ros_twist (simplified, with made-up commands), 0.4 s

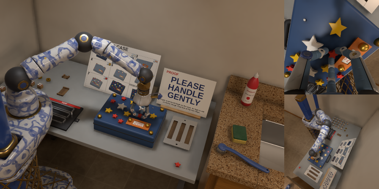R 289 -519 99, 1 1 -100, -100 7 -1, 19, tips 0 -18 146, 15 9 146, -15 8 147. Base. Camera -899 -744 1215, 76 15 -63, 26 -96 9

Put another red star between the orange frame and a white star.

twist: {linear: {x: 0.000, y: 0.000, z: 0.000}, angular: {x: 0.00, y: 0.00, z: 0.00}}
gripper: {position: 0.017}
thumb: {thumb_x: 0.000, thumb_y: -0.008, thumb_z: 0.003}
index: {index_x: 0.010, index_y: 0.005, index_z: 0.004}
middle: {middle_x: -0.012, middle_y: 0.004, middle_z: 0.004}
cmd_vel: {linear: {x: 0.000, y: 0.000}, angular: {z: 0.000}}
